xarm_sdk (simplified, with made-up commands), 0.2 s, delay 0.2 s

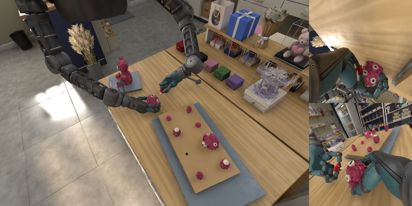R 363 210 37, -45 68 -58, 83 55 1, 75, tips 15 2 124, 25 92 126, 6 94 125, -10 43 55. L 333 265 73, 53 -81 -25, 72 27 64, 17, tips 17 -24 106, 17 -67 108, 6 -44 71, -10 -40 62. Base. Camera 929 211 729, -63 1 -78, 13 99 -9
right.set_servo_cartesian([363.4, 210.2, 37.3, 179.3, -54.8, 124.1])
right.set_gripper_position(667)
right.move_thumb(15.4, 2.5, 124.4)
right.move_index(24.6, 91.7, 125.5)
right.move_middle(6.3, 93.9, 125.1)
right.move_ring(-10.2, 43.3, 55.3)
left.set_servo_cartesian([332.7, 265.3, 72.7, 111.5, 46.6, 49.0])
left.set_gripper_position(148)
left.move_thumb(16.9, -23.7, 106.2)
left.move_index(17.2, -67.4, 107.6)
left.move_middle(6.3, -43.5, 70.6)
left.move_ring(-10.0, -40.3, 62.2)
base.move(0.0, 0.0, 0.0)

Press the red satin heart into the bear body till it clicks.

right.set_servo_cartesian([362.7, 209.1, 33.7, 178.9, -54.6, 124.5])
right.set_gripper_position(534)
right.move_thumb(15.9, 58.5, 109.5)
right.move_index(21.7, 61.9, 122.6)
right.move_middle(5.9, 65.2, 120.3)
right.move_ring(-10.2, 42.8, 55.7)
left.set_servo_cartesian([334.0, 261.8, 67.0, 113.7, 47.2, 52.3])
left.set_gripper_position(136)
left.move_thumb(16.8, -24.5, 105.7)
left.move_index(17.5, -66.1, 107.9)
left.move_middle(6.3, -43.5, 71.3)
left.move_ring(-10.0, -40.3, 62.6)
base.move(-0.1, 0.0, 0.0)
